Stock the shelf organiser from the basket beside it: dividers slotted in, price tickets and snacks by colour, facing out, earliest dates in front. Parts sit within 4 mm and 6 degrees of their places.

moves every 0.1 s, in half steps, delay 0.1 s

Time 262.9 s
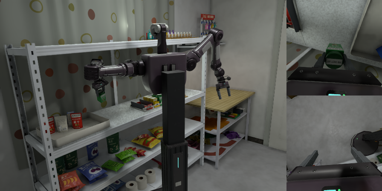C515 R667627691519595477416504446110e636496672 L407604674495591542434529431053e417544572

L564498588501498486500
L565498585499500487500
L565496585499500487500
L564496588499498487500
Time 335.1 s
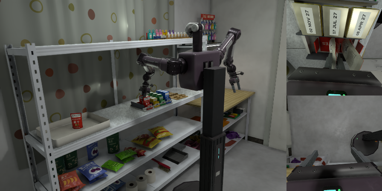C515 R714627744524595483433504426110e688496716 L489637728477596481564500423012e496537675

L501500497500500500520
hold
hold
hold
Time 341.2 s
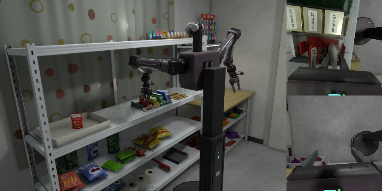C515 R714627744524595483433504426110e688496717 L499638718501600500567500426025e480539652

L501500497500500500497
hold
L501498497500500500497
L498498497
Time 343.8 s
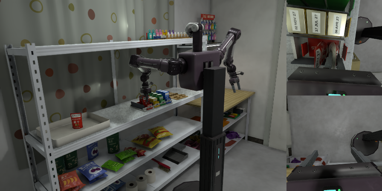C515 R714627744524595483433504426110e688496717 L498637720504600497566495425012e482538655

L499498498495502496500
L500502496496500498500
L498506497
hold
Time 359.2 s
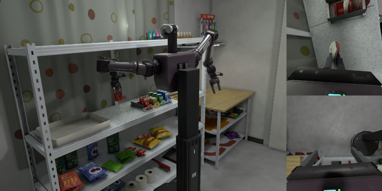C515 R667627743525595483434504425110e642497715 L438612704502594533549528417012e430538607

L585498567495492480500e497484587
L582498566493492476500e504492590
L584500565490492471500
L586498561489492474500
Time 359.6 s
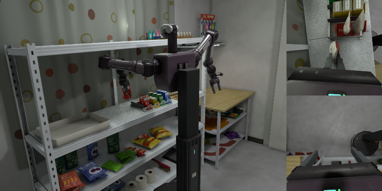C515 R667627743525595483434504425110e642497715 L456612719514594530558516420012e430535627

L586500557489492481500
L577510546489494493500
L564520535490494503500
L540522521493496508500
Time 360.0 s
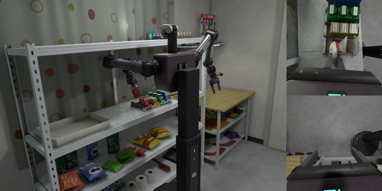C515 R667627743525595483434504425110e641497715 L475613732526594522564500423012e434536647

L517520506495498507500
L501510497
L497502495
hold
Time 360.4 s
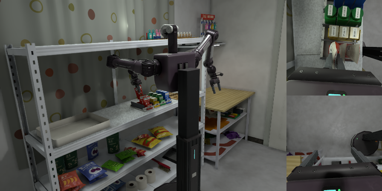C515 R667628743525595483434504425110e641496715 L481617736521596518566500425012e438537655

hold
L501498497
hold
hold
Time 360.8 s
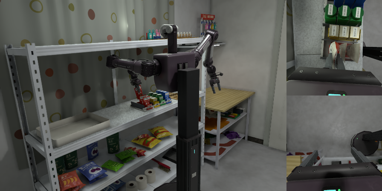C515 R667627743525595483434504425110e641497715 L480618736521596519566500425012e438537655

hold
L497498495
L494500494
hold
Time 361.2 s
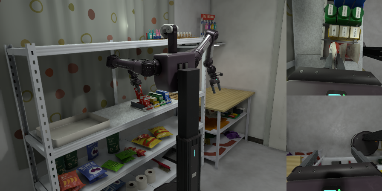C515 R667627743525595483434504425110e641497715 L480617736521596519566500425012e438537655

hold
hold
L503506498498502504500e509492516
L503518498493504508500
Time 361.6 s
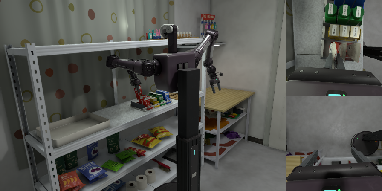C515 R667627743525595483434504425110e641497715 L480618736521596518565500424012e438537655

L505538501489502513500
L507558500485500518500
L506560503485500518500
L505556501485500518500
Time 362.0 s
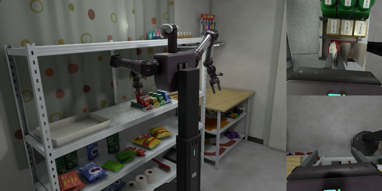C515 R667627743525595483434504425110e642496715 L481628736510599508564500423012e443537664

L503540501489500513500
L502526496493500508500
L500518496497500506500
L500514496
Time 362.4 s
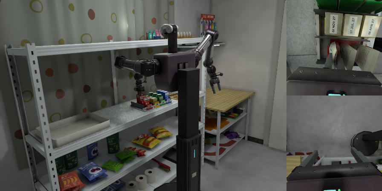C515 R667627743525595483434504425110e642496715 L482637737501600501564500423012e451541673

hold
L499500498500500500500
hold
L501500497
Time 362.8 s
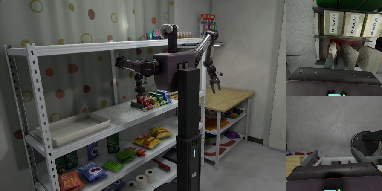C515 R667627743525595483434504425110e642496715 L482638737500600500564500423012e452542675

hold
hold
L500498496500500500520
hold
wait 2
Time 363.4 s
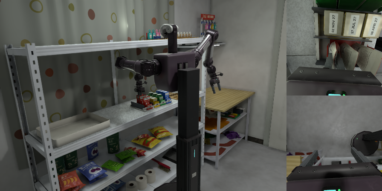C515 R667627743525595483434504425110e642496715 L482638737500600500564500423012e452542675

hold
hold
hold
hold
L498490497502500499500
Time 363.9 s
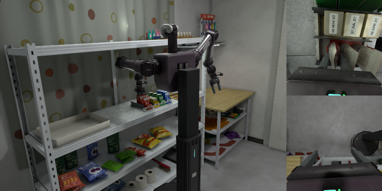C515 R667627743525595483434504425110e642496715 L482638737500600500564500423032e452542675

L498476497504500495500
L500456496510500490500e478478474
L500440496515500482500
L501432495518500478500
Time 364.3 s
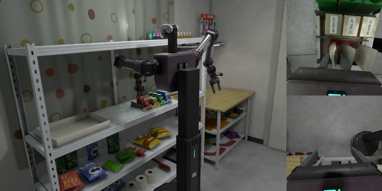C515 R667628743525595483434504425110e641496715 L482633737504600504564500423032e449539671

L506428490518500478500
L523434475517500481500
L542442460514500485500
L560464444508500493500e482494464
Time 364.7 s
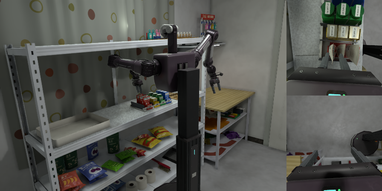C515 R667627743525595483434504425110e641496715 L484618735519597517564500424032e439536657

L570488434e494492485
L573498430
L572500429
L571500427496500498500
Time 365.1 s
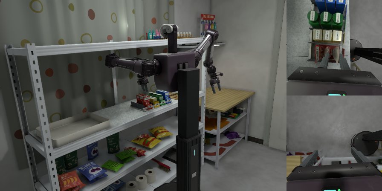C515 R667627743525595483434504425110e642497715 L499613722522595521564502424032e436535652

L571500427494502494500
L573500426492502493500e508498518
L574500428490502494500
L568502433491502496500
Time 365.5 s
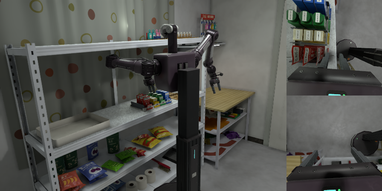C515 R667627743525595483434504425110e642496715 L515614706525595517564497423032e437536654

L558506444492502498500
L538510462493502500500
L519512477495502503500
L506508487497500502500
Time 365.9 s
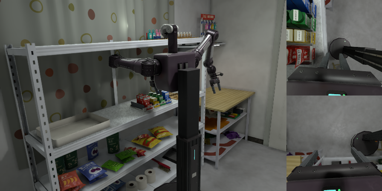C515 R667627743525595483434504425110e642497715 L528615695526596510563491423032e441537661

hold
hold
hold
hold
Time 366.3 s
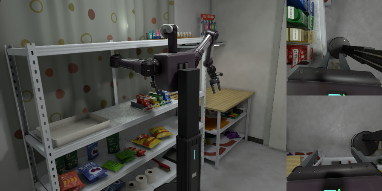C515 R667627743525595483434504425110e641496715 L529616693525596509563490423032e442537663

hold
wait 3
L501500497
hold
hold
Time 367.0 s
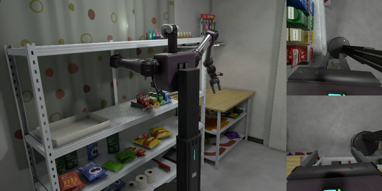C515 R667627743525595483434504425110e642496715 L529616693526596509563490423032e443537663

hold
L490506503499500503484
L479516512500500507500
L463532524498500513500
L448544537497498515500e513500515
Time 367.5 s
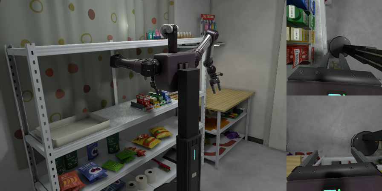C515 R667627743525595483434504425110e642496715 L527618695523597508563492423032e443537664

L439550542495498519500
L435554544494500522500
L435556544493498520500
L442554540494498517500
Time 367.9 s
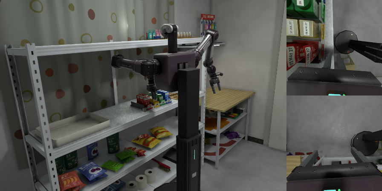C515 R667627743525595483434504425110e642496715 L514629705509600504565497424016e446538668

L459552526495500512500
L479546512497500506500
L490534503
L496520500
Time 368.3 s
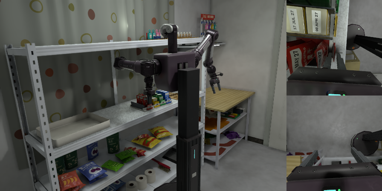C515 R667627743525595483434504425110e642496715 L505641712500600500565500424016e450543673

hold
hold
hold
L499500498502500499484
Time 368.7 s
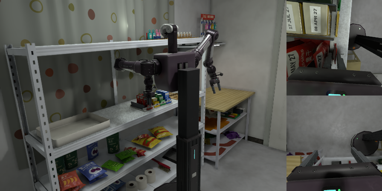C515 R667627743525595483434504425110e642496715 L504644712500600500565500424016e450544673

L499500498
L501498497500500500500
L501498497
hold
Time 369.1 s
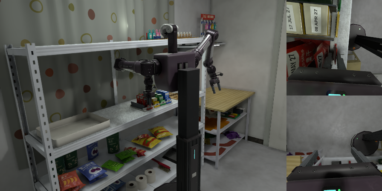C515 R667627743525595483434504425110e642496715 L504644712500600500565500424016e450545673

hold
hold
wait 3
L500500496500500500513
hold
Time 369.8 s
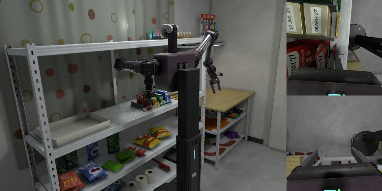C515 R667627743525595483434504425110e642496715 L504644712500600500565500424003e450545673

hold
hold
L499498498
hold
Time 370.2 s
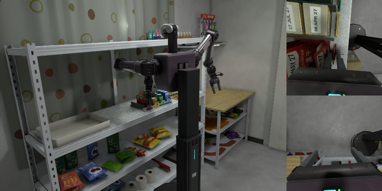C515 R667627743525595483434504425110e642496715 L504644712500600500565500424016e450545673

hold
hold
L500498496500500500493
L498498497
hold
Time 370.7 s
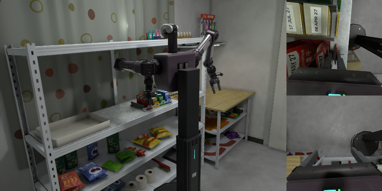C515 R667627743525595483434504425110e642496715 L504644712500600500565500424016e450545673

L499500498
hold
hold
L499498498
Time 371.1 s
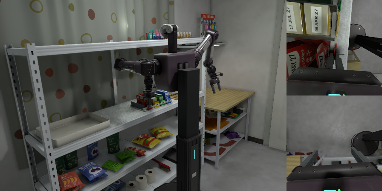C515 R667627743525595483434504425110e642496715 L504644712500600500565500424007e450545673

L497498499
hold
hold
L499498498
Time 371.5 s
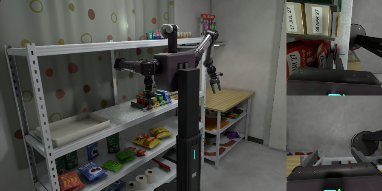C515 R667627743525595483434504425110e642496715 L504644713500600500565500424007e450545673

L499492498
L500484496e500484500
L502476492
L506472490
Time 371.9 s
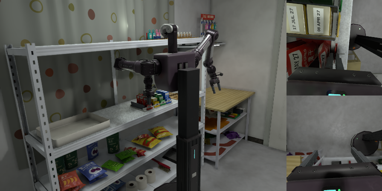C515 R667627743525595483434504425110e642496715 L504642713500600500565500424007e450543673

L509474488e503480501
L510478485e505478501
Le506486503
L501496495
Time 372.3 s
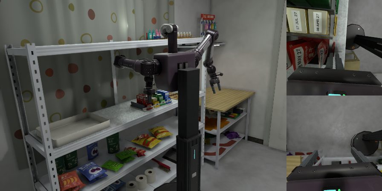C515 R667627743525595483434504425110e642496715 L505637711500600500565500424007e450538672

hold
hold
L501490497503500498525
L501476497508500493500
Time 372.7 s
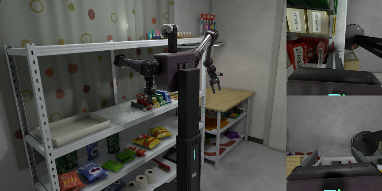C515 R667627743525595483434504425110e642496715 L506637710500600500565500424007e450538672

L501458495511500487500
L500444493513500483500
L495438499517500481500
L489442509515500482500
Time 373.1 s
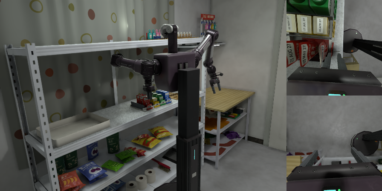C515 R667627743525595483434504425110e642496715 L506628710508599508565500424027e443535664

L476464523508500491500
L467488535502500496500
L471500533e500498500
L478502522e505492504
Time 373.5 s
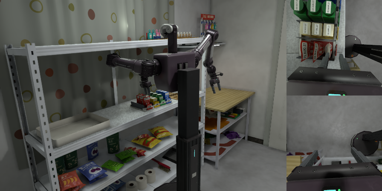C515 R667627743525595483434504425110e642497715 L501620715517597515565500424032e438534655

L491500508e502498503
hold
L499498494
hold
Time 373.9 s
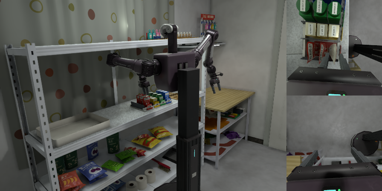C515 R667627743525595483434504425110e642496715 L498620719517597514565500424032e438533655

L499500498
L499508498500498504500
L499518498498498508500
L499538498491500512500
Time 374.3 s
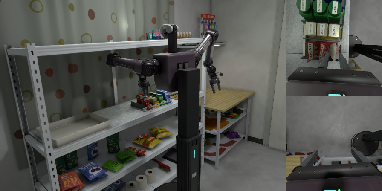C515 R667627743525595483434504425110e642496715 L498621719516598515566501425032e439534656

L499554498486500515500
L500558496484500516500
L500552496487500514500
L498538497493500511500
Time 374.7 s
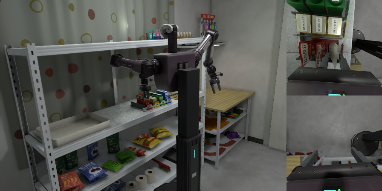C515 R667627743525595483434504425110e642496715 L498632719505600505566500425032e445537667

L498524497495500507500
L497512495e516500516
L500502496
L501498497500500500500
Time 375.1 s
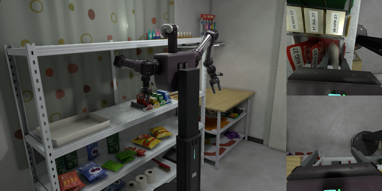C515 R667627743525595483434504425110e642496715 L498638719499600500566501425032e449539672

L501498497
L501498497500500500497
L499498498500500500496
hold
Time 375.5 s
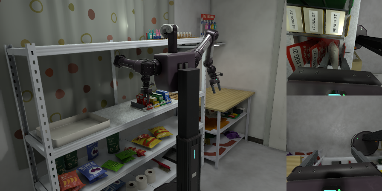C515 R667627743525595483434504425110e642496715 L498638719499600500566500425032e450538672

hold
L500498496500500500497
hold
L500500496502500499497
